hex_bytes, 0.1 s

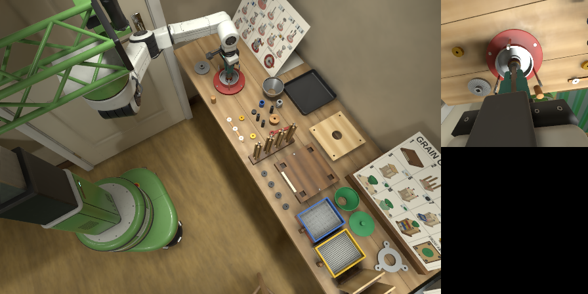R -6 1102 826, 0 100 0, 49 0 -87, 12. Base. Camera 1203, -4 93 37, 100 4 0

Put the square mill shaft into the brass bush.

800800800800800800AED800800800
